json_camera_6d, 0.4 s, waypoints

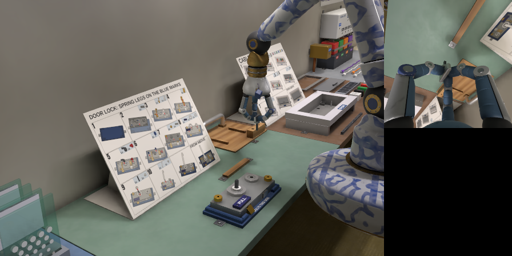R 206 -27 1352, 1 93 37, -82 -20 53, 5, tips 0 -16 133, 7 4 133, -7 4 133. Base. Camera 1426, -2 -93 -36
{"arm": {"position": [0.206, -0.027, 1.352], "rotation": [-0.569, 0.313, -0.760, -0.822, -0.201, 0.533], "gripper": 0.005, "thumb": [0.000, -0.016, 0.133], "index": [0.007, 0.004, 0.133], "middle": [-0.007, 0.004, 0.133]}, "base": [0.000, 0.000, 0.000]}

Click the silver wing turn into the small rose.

{"arm": {"position": [0.173, 0.056, 1.213], "rotation": [-0.558, 0.308, -0.771, -0.830, -0.193, 0.524], "gripper": 0.000, "thumb": [0.000, -0.012, 0.130], "index": [0.001, 0.000, 0.129], "middle": [-0.002, 0.001, 0.129]}, "base": [0.000, 0.000, 0.000]}
